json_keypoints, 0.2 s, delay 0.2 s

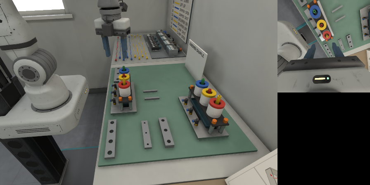R 363 7 1087, 0 0 -100, 93 -38 0, 58. Base. Camera 416 -538 1302, 4 80 -59, 100 -7 -3
{"arm": {"points": [362.4, 6.4, 1206.5, 326.8, 21.5, 1086.5, 398.8, -8.0, 1086.6]}, "base": [0.0, 0.0, 0.000]}

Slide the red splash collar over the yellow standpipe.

{"done": true}
